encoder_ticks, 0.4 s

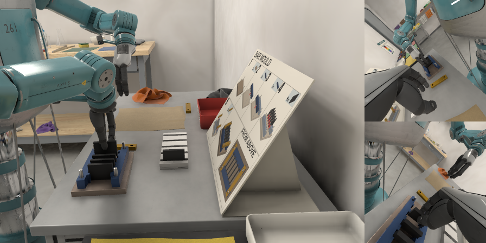R joints 43 45 -67 114 73 -58 -35, 332 -99 76, -2 -1 -100, -1 100 -1, 3, tips 15 37 124, 21 55 126, 3 56 125. L joints 50 56 -65 123 80 -58 -27, 345 135 151, 0 -1 -100, -10 100 -1, 36, tips 15 -21 124, 21 -72 125, 4 -73 125. Torso joints 373. Base. Camera 527 -821 383, 0 94 -34, 100 -1 -3
2538,2561,1281,3339,2880,1391,1648,3,15,37,124,21,55,126,3,56,125,2620,2680,1314,3449,2955,1386,1737,36,15,-21,124,21,-72,125,4,-73,125,373,0,0,2048

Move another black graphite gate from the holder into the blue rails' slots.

2534,2555,1276,3330,2873,1393,1646,0,18,56,117,20,41,120,4,50,122,2620,2680,1314,3449,2955,1386,1737,36,15,-21,124,21,-72,125,4,-72,126,373,0,0,2048
